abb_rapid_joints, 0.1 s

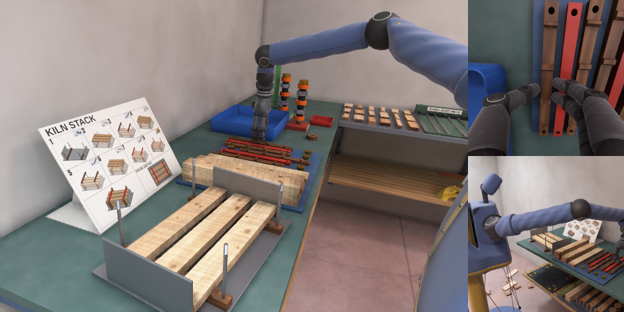R joints 113 41 -133 69 -70 26 9, 911 -538 908, 0 0 -100, -28 96 0, 22, tips 0 -23 177, 15 21 178, -15 22 178. Torso joints 623. Base. Camera 193 617 1372, 55 -74 -39, -79 -61 5
MoveAbsJ [113.1,41.0,-133.3,68.7,-70.2,25.8,9.4], vmax, fine, tool0;
g_MoveTo 21.6;
Set_thumb [0.0,-22.9,176.7];
Set_index [15.2,20.8,177.7];
Set_middle [-15.2,21.6,178.3];
Set_torso [622.7];
Set_base [0.0,0.0,0.0];

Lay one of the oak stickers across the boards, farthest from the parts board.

MoveAbsJ [111.5,41.6,-131.5,68.6,-70.3,24.2,9.2], vmax, fine, tool0;
Set_thumb [0.0,-23.2,176.7];
Set_index [15.2,21.2,177.8];
Set_middle [-15.2,21.4,177.7];
Set_torso [623.5];
